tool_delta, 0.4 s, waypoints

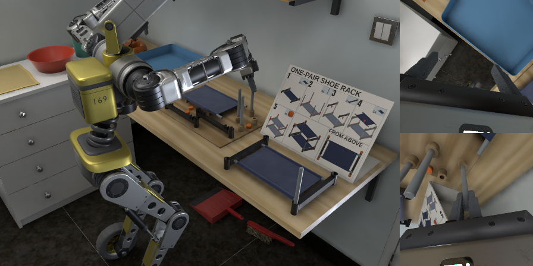R 217 717 1433, 34 94 -3, 10 0 99, 11. L -327 597 1863, 4 96 29, 90 10 -43, 110. Base. Camera 859, -1 55 84, 100 1 0

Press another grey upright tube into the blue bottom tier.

R487500465500500500489 B500500500
